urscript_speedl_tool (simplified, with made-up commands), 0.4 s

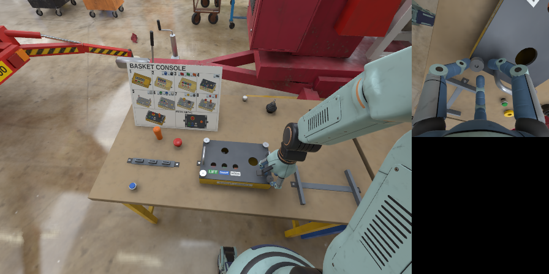R 247 623 257, 0 100 -1, 7 1 100, 34, tips 0 -28 148, 21 12 147, -20 12 147. Base. Camera 702, 0 82 57, 100 0 0

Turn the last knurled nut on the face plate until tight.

speedl(in_tool([0.031, -0.052, -0.001, 0.00, 0.00, 0.00]), a=5)
rq_move(200)
set_thumb([0.000, 0.003, -0.001])
set_index([0.004, -0.004, 0.001])
set_middle([0.000, 0.000, 0.000])
set_base([0.000, 0.001, 0.001])
